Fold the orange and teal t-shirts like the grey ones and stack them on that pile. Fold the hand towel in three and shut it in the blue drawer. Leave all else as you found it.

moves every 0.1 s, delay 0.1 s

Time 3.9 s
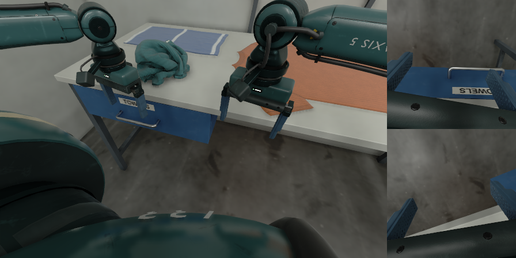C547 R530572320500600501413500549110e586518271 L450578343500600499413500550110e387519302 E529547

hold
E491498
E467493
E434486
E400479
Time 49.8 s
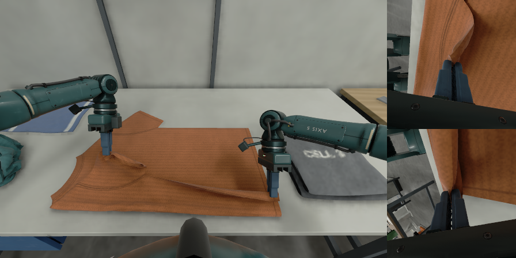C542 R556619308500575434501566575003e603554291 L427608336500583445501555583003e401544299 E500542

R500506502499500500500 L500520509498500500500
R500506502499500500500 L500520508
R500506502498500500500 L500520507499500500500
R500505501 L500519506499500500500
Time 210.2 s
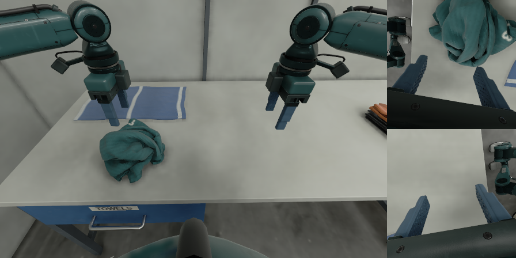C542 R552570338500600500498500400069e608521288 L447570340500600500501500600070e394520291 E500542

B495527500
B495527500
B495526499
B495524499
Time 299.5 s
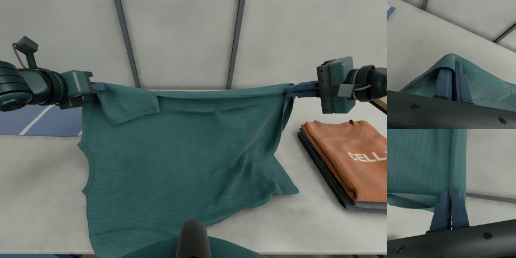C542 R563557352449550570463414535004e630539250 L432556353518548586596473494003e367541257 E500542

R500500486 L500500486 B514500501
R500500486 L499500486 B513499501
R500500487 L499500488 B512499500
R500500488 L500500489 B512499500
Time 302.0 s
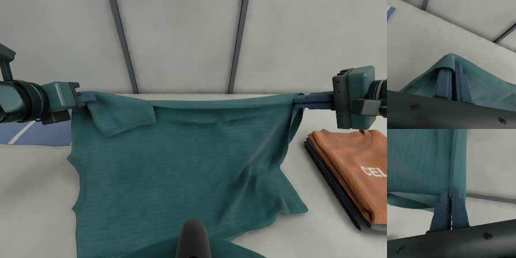C542 R562556339449550570463414535004e632537238 L432555340518548586596474494003e364539248 E500542

Re500515503 Le501513503
Re500516503 Le501514504
Re500515503 L500500500e501514504
R500500500e500512503 Le501511503
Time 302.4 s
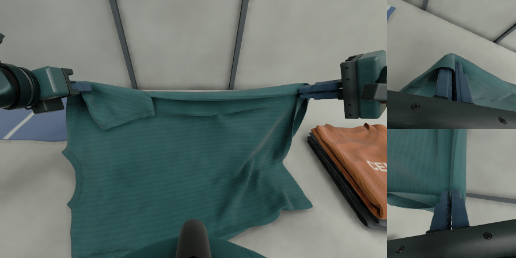C542 R562549339449550570463414535004e632537239 L432548340519548586596473494003e364537249 E500542

R500501500e500509502 L499501500e500507502
L499500500
hold
hold
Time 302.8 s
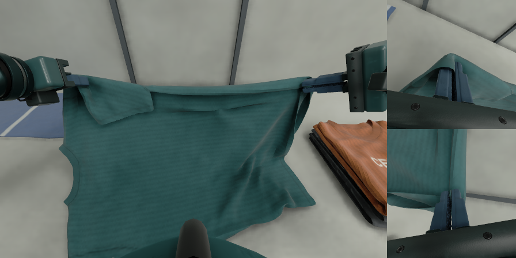C542 R562546339449550570463414535004e632537240 L432545340519548585596473494003e365537250 E500542

hold
hold
L500500500
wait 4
R501504509501500499500 L500504511
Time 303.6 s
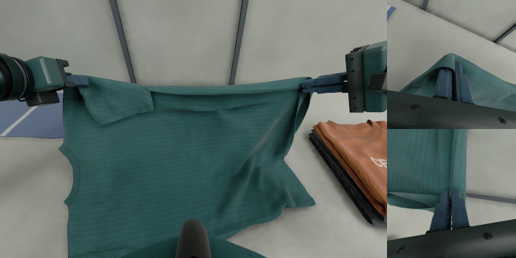C542 R562546339449550570463414535004e632537240 L432545340519548586596473494003e365537250 E500542

R501508519501500498500 L501509523500500501500
R501510524501500497500 L502512528500500502500
R501510524501501497500 L502511527
R501510523502501497500 L501509526501500501500
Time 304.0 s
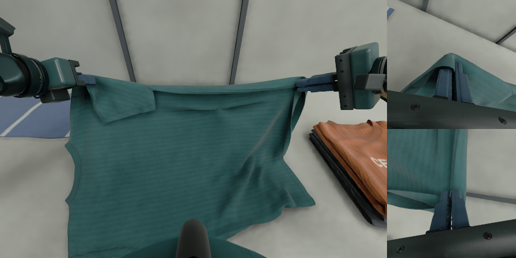C542 R563549345450550570461414534004e631538246 L432549348518549585597475494003e366539256 E500542

R500510523502501497500 L500510527
R501510523 L501511527501500501500
R501509523501500498500 L501511526
R501509523502500497500 L501509526501500501500
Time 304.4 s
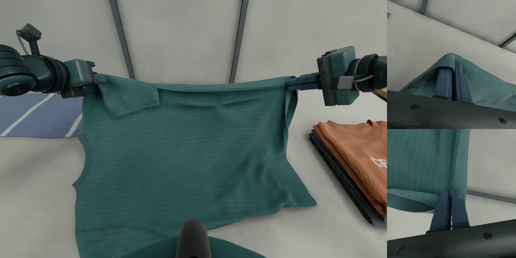C542 R563553355452551572458415532004e629539254 L432553360518548586597476494003e369541264 E500542

R501510522502501497500 L501510526
R501512520501501497500 L501512524500500501500
R500513519501500497500e494502515 L500514521501500502500
R500514518501500498500e494500514 L500514520
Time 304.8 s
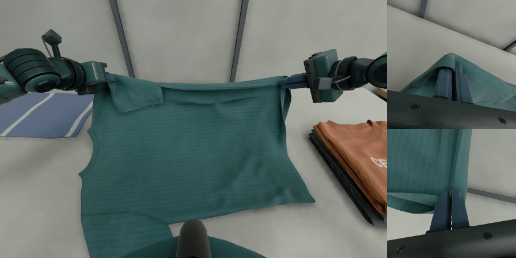C542 R563558365455551573454416531004e627541261 L433558371517548586597477493003e373544271 E500542

R500514518501500498500 L500514520
R500514518502500498500 L501514520500500501500
R500515518502500498500 L500514519
R501514518501500498500 L500514519501499501500
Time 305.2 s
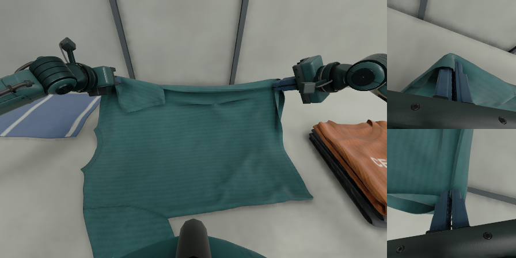C542 R563564373456551574452417529004e624542267 L433564380516548586598479493003e377546276 E500542

R501514518501500497500 L500514520501499501500
R500514518 L500514520
R500514518501500498500 L500513520500500501500
R500514518501500497500 L500514520
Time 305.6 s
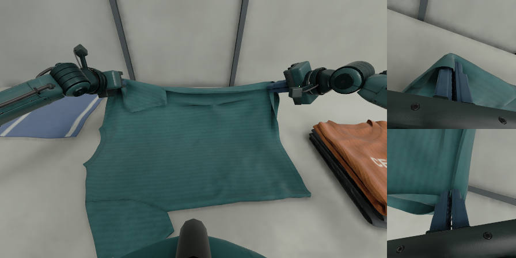C542 R563570381457552574449418527004e621545273 L433570389515547587598480494003e381549281 E500542

R501515518501500497500 L500515520501500501500
R501516519502500497500 L500516519501500502500
R500518519502500497500 L500517518
R500519518502500497500 L500518518501500502500
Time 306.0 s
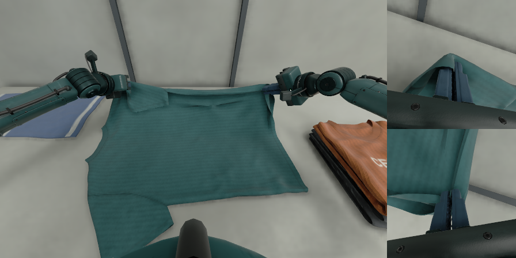C542 R563576389459552575445420525004e616548279 L433577397515547587598482493003e386551286 E500542

R500518519502500497500 L500519519
R500518519502500496500 L500518519
R500518519502500496500 L500518518500499501500
R501518518502500496500 L500518518501499502500
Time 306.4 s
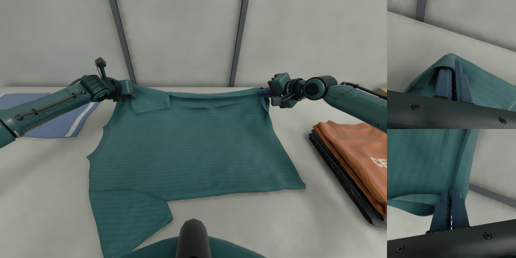C542 R563585397461552576442422523004e611552285 L433585405514547587598484493003e392554291 E500542

R501519518501500497500 L501518518501500502500
R500517517501501498500 L500517516
R500515515501501498500e485505511 L500515513500500501500
R501514513501500498500e486505510 L500514512
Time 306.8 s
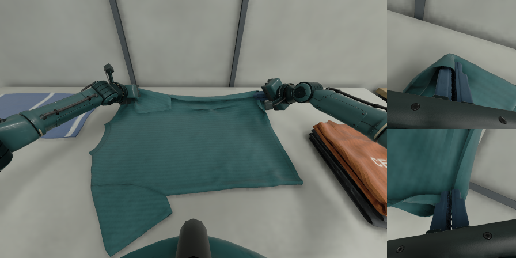C542 R563592404463552577438424522004e604556290 L433593413513546588599486493003e400557296 E500542

R501514513501500498500 L500514512501500501500
R500515514501500498500 L500514512
R500513513 L500513511
R500509507 L500508507
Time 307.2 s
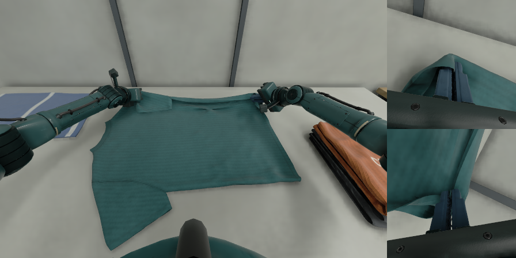C542 R563598410465552578436426521004e597559295 L432599418512546588599487493003e407558299 E500542

hold
R500499500
hold
hold
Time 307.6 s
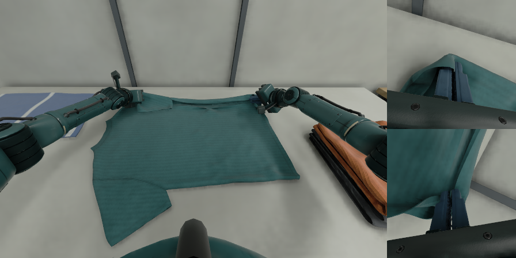C542 R563601412465552578436426521004e594561296 L433601420512546588599487493003e410559301 E500542

hold
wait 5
R501502503 L500503502
R502505506 L500506503
R503507506 L500507504
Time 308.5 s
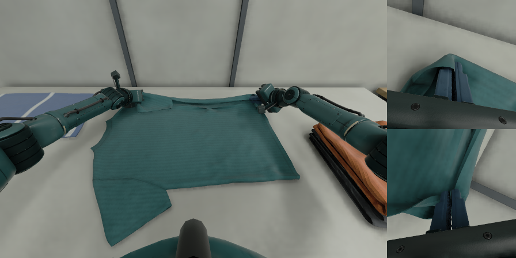C542 R563601413465552578436426520004e593561296 L432601420512546588599487493003e410559301 E500542

R503506505500500499510 L500507503499500501506
R502502503500500499505 L501504502
R500498502500500500506 L500501501500500500510
R500496501
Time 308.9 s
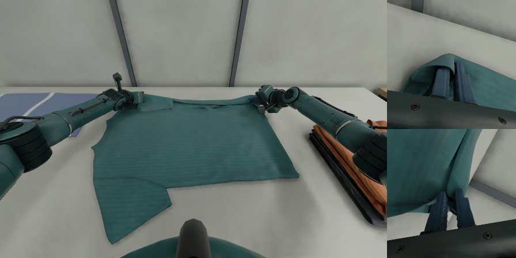C542 R564603414465552578435426520011e589562298 L432604421512546588599488494008e413559302 E500542

R500496500500500500515 L500500500500500500508
R500496499 L500500500
R500496500500500500507 L500499500500500500508
R500496500
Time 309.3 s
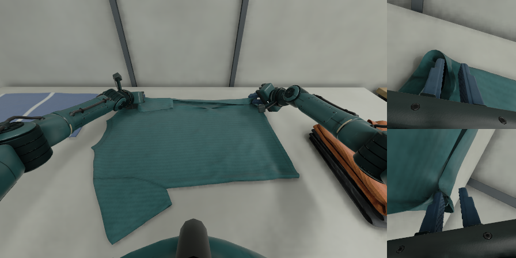C542 R564601415465552578436426521023e590561298 L432604421512546588599488493023e413559302 E500542

R500495499 L500499499
R503492495500500500503 L499496493
R506490492500500500505 L498493487500500500504
R507489489 L496490484
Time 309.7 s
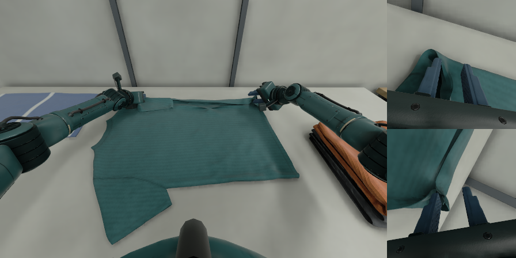C542 R565599414465552578436426520033e592560297 L432603420512546588599488493031e411559301 E500542

R506489489 L497490484500500500503
R507489489 L498491485
R507489489500500500505 L498490485
R507489489 L498490484
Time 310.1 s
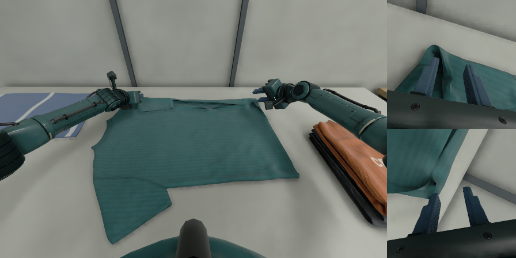C542 R568594409465552578436426520035e600558293 L431599413512546588599488493038e401559296 E500542

R506487489e515489490 L497489483
R505483484 L496484480
R505478478 L495476477500499500503
R504475474 L495471476
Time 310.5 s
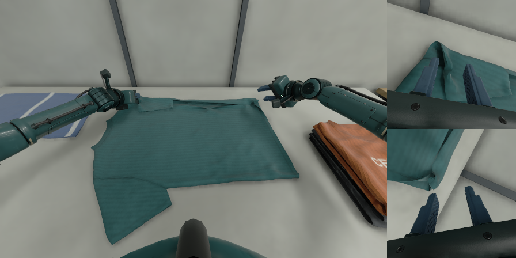C542 R570588404465552578436426520040e607553288 L430593406512547588599488493038e393558291 E500542

R504474474 L494471475
R503475475 L494471475500500499500
R503477477 L495473477
R502486486 L497483486
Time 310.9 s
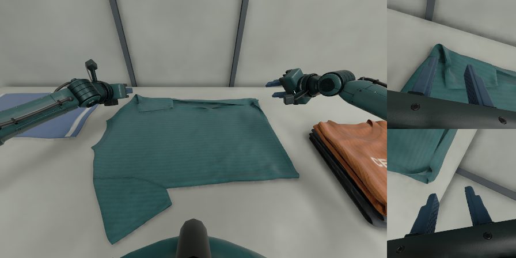C542 R572577393465552578436426521040e616548279 L428581395511546588599488494041e384553283 E500542

R501495495
hold
hold
R495499495500494495500 L495499497498496498500
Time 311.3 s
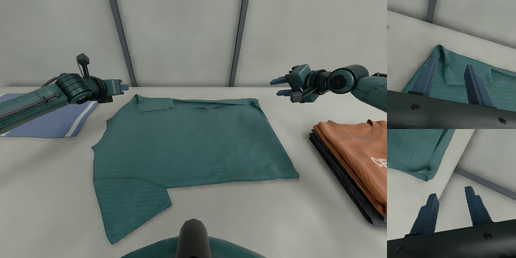C542 R573574389465552578436426521040e619546276 L427577391511546588599487494041e381551281 E500542

R492499489500488491500 L490499494495492495500
R490498487501486490500 L488498493494491494500
R491499487501486490500 L488498493494490494500
R491499487500486490500 L489498494494490494500
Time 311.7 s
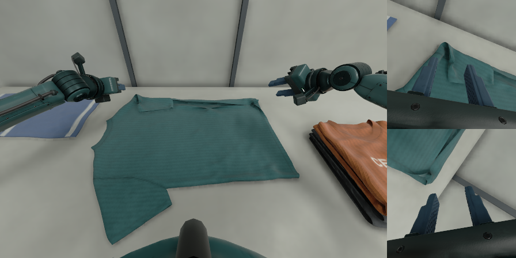C542 R570573385460555573426433511040e619546275 L424576389506551586598482504041e380551280 E500542

R491499486500487489500 L489499493494490494500
R493499486500487489500 L490499492494490494500
R495500486500486490500e501495499 L491499491494490493500
R496499485500486490500e502492498 L491498490494490494500
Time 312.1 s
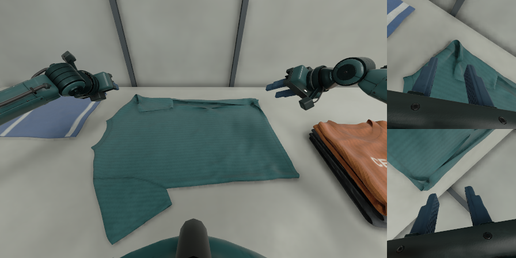C542 R566573379456562565416446495040e620545275 L419576386499558581594474520041e380549280 E500542

R496500485500486490500e501496499 L491499490494491494500
R496500485500486490500e500497501 L491499490494491494500
R496500486500486490500 L491499490494490494500e499493500
R499500485500487489500 L492499489494490494500
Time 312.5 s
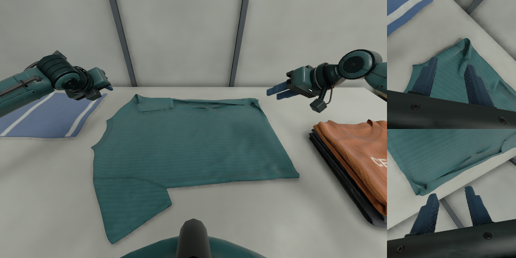C542 R565573373453569555412459476040e620542274 L416575382494565575588468536041e379548279 E500542

R501500485500487489500 L494498488494490494500
R501500486500486490500 L495499487494490494500
R501500486500486490500 L495499487494490494500
R502500486500487490500 L494498488494491494500
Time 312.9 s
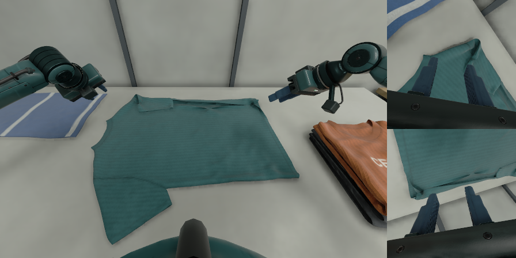C542 R564573367454576546413473458040e620541274 L413574376489573568578464551041e378546279 E500542

R503499486500487490500 L495498488494491494500
R504499486500486489500 L496498487494490494500
R506499487500486489500 L497498486494490494500
R507499487500486490500 L498497486494490494500
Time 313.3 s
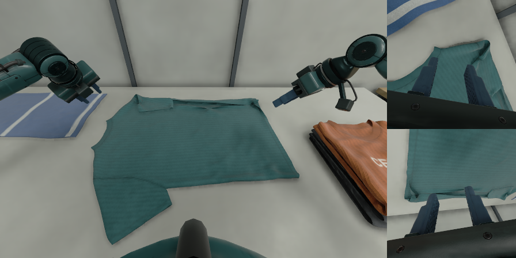C542 R566572361458583537420486441040e621539274 L411574371487579559566462565041e378545278 E500542

R507498487500487490500 L498497486494490494500
R507498488500487489500 L499497486494491494500
R508498488500486489500 L498497486493491494497
R509498489500486490500 L499496486493490494500
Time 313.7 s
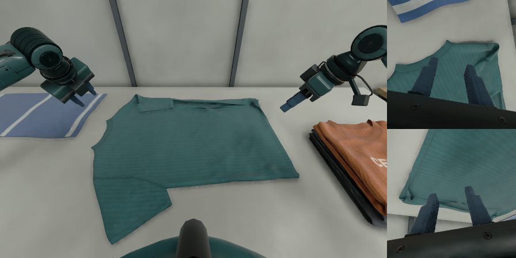C542 R569572355465589529433498426040e621538273 L410572365487586550552463577041e378544278 E500542

R510497490500487490500 L501496485494490494500
R510496491500487490500 L502496485494490494500
R510496491500486489500 L502495485494490494500
R511496491500486489500 L502495486494491494500
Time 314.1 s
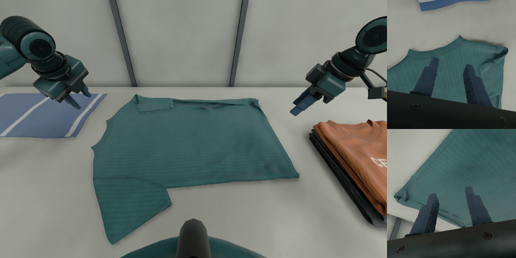C542 R573570351474594523449507414040e621536273 L411571358488591540537467587038e378543278 E500542

R511496491500487490500 L502495486494491494500
R512494493500487490500 L503495485494490494500
R513493494500486489500 L504493485494490494500
R513493495500486489500e500492499 L505493486494490493500
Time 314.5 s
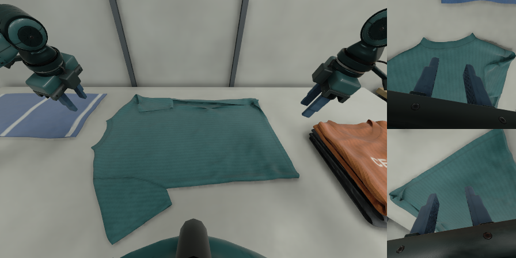C542 R578568347484597519470514406040e621535273 L412568352492595530521472594038e378542278 E500542

R513493496501487490500 L505493486494490493500
R513492496501487490500 L505493486494491494500
R512493495500487490500 L505494487494491495500
R507496497500492494500 L504496492496494496500
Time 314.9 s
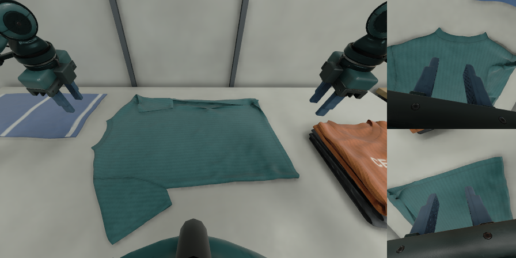C542 R583565345496598518492517402040e621532273 L414565346498598521505479598038e378541278 E500542

hold
hold
hold
R500497500 L500498500e499494499
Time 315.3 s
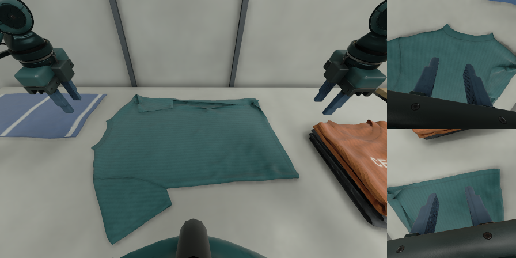C542 R585564344500598518500518402040e621532272 L415564344500598517499483598038e378541278 E500542

R500491500e500490500 L500492500e499488500
R500483500e499483501 L499483500e500482500
R500477500e499480502 L500477500e501480502
R500476500e499479502 L500476500e501479501
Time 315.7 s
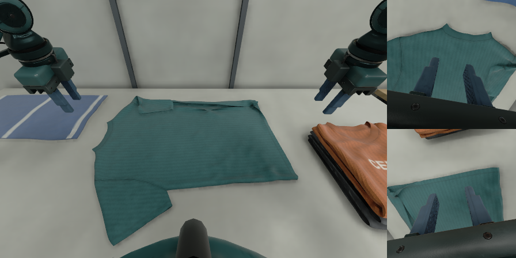C542 R585563344500598518500518402040e621531272 L415563344500598517499483598038e378539278 E500542

R500477500e500478501 L500477500e500478501
R500479500e500477500 L500479500e500478500
R500484500e501478499 L500484500e500480498
R500492500 L500492500e499486499
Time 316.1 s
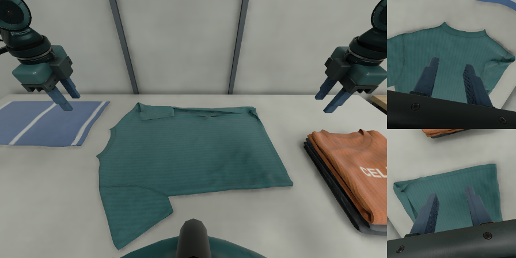C542 R585563344500598518500518402040e621531273 L415563344500598517499483598038e378540279 E500542

Le500496500
L500500500
hold
hold
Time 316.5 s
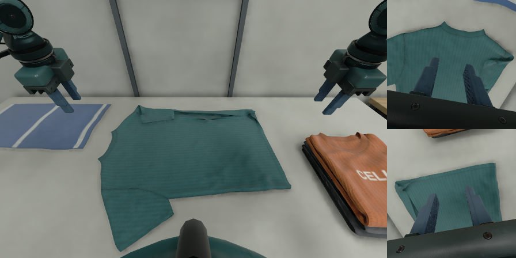C542 R585564344500598518500518402040e621531272 L415564344500599517499483598038e378540278 E500542

hold
B495499500
B484496500
B470493500
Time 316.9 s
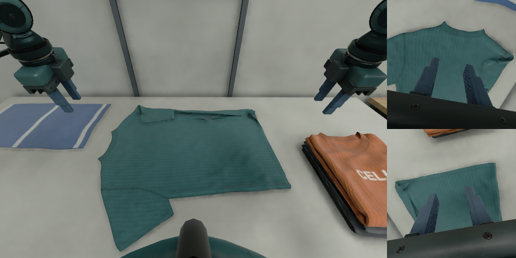C542 R585564344500598517500517402040e621531272 L415564344500599517499483599038e378540278 E500542

R501498497500500500500 B457491500
B448489499
R500499499 B442488499
B440487500
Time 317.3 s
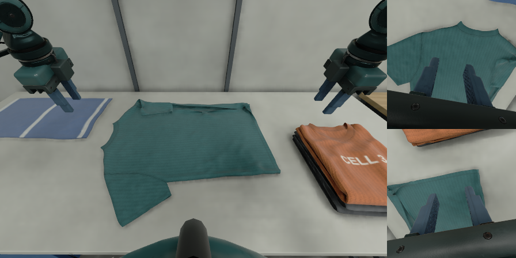C542 R585564344500599517500517401040e621531272 L415564344500598517499483598038e378540278 E500542

B441487500
B445488500
B452489499
B461491499
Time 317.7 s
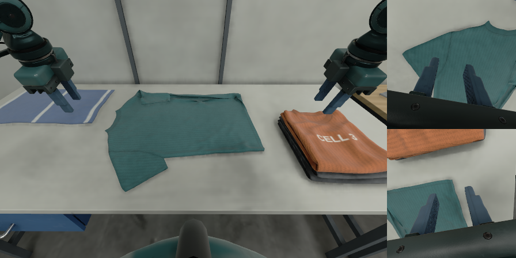C542 R585563344500598517500517402040e621531273 L415563344500598518499482598038e377540278 E500542

B474494500
B488498500
hold
hold
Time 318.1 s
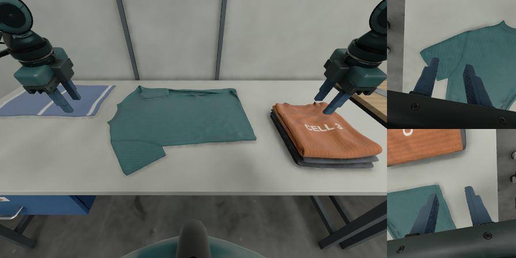C542 R585563344500598518500518402040e621531273 L415563344500598518499482598038e377540279 E500542

hold
hold
hold
hold
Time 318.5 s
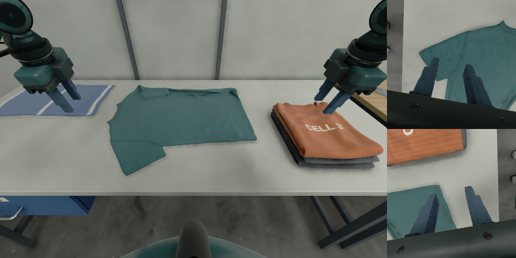C542 R585564344500598517500517402040e621531273 L415564344500598517499483598038e377540278 E500542

R492515510499500500497 L506515499499500500500
R485529519497500500500 L513529497497500500500
R481536524496500500500 L516536497496500500500
R481535525497500500500 L516535497497500500500
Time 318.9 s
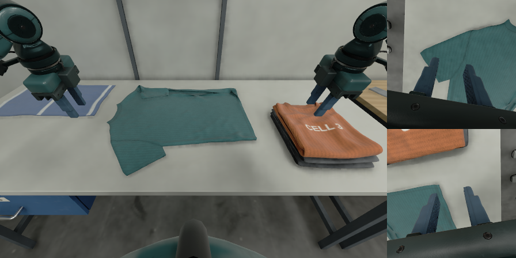C542 R582570348500599515500515401037e618533277 L417570343500599515499485599038e378542279 E500542

R481535523497500500500 L516535496497500500500
R481534523497500500500 L516534496497500500500
R481534524497500500500 L515535496497500500500
R481534524497500500500e474509523 L515535496497500500500
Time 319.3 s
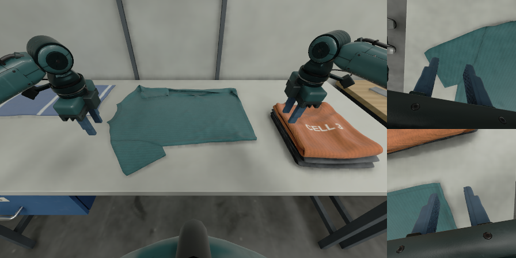C542 R574585358500600510500510400037e609538288 L424585342500599510499490599038e380548280 E500542

R481535523498500500500 L516534496497501500500
R482534523498500500500 L516534496496501499500
R482535523497500500500 L516534497497500499500e508510506
R481535524497499500500 L515535496497500500497
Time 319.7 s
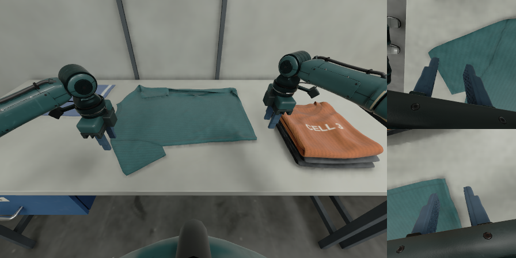C542 R566599368500600505500505400037e597543298 L431599340500600505500495600038e383554282 E500542

R482533523497499500500 L515533496497500500497
R483531522498500500500 L514531497497500500500
R489520514499500500500 L509520498
R495508506
